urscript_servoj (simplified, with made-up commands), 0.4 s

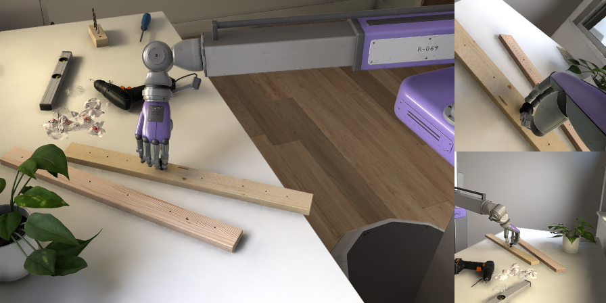R joints -69 84 310 37 -83 -91, 225 768 47, 0 0 -100, -91 42 0, 20, tips 15 32 121, 21 67 123, 4 67 122, -13 63 120, -28 65 108. Torso joints 578. Camera -674 1044 842, 69 -34 -63, -40 -91 5
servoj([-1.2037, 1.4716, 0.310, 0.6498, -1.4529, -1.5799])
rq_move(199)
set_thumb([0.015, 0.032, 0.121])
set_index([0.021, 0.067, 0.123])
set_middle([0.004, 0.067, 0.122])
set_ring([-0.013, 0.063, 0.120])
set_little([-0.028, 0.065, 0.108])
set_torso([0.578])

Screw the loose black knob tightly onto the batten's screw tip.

servoj([-1.2393, 1.4598, 0.236, 0.5040, -1.0189, -0.9309])
rq_move(241)
set_thumb([0.016, 0.043, 0.117])
set_index([0.020, 0.060, 0.121])
set_middle([0.004, 0.063, 0.121])
set_little([-0.028, 0.064, 0.108])
